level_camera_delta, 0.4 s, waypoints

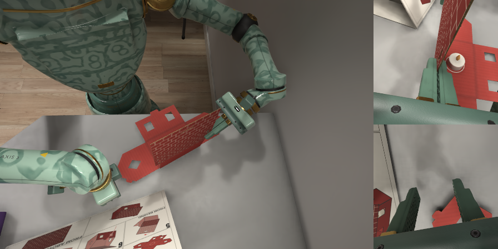R -169 601 62, -2 100 -4, -52 3 85, 46. L 102 526 197, -73 49 -48, -52 6 85, 1. Base. Camera 632, 7 92 39, 100 -8 0

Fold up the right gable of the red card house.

R501519499500500500500 L499503499500500500499 B500500500
